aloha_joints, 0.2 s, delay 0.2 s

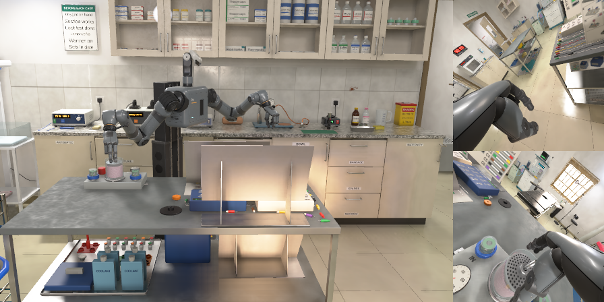R joints -39 7 85 128 56 -88 -12, 10 -645 155, 0 0 -100, 63 -77 0, 96, tips 17 -12 122, 29 102 125, 6 106 125, -13 40 66. L joints 10 57 0 130 56 -83 21, 520 286 221, 1 0 -100, -95 30 -1, 12, tips 17 -27 123, 25 -66 125, 6 -44 75, -13 -40 67. Torso joints 697. Base. Camera 1360 -2064 656, -43 87 -24, 89 45 2
[0.173, 0.991, -0.001, 2.274, 0.970, -1.457, 0.360, 0.12, 0.017, -0.027, 0.123, 0.025, -0.066, 0.125, 0.006, -0.044, 0.075, -0.013, -0.040, 0.067, -0.673, 0.127, 1.477, 2.231, 0.981, -1.537, -0.205, 1.00, 0.017, -0.012, 0.122, 0.029, 0.102, 0.125, 0.006, 0.106, 0.125, -0.013, 0.040, 0.066, 0.697, 0.000, 0.000, 0.000]

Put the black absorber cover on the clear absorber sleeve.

[0.172, 0.991, -0.001, 2.275, 0.969, -1.457, 0.360, 0.13, 0.017, -0.027, 0.123, 0.025, -0.066, 0.125, 0.006, -0.044, 0.074, -0.013, -0.040, 0.066, -0.699, 0.245, 1.563, 2.247, 1.073, -1.655, -0.119, 1.00, 0.016, -0.012, 0.122, 0.029, 0.104, 0.124, 0.006, 0.106, 0.124, -0.013, 0.041, 0.066, 0.697, 0.000, 0.000, 0.000]
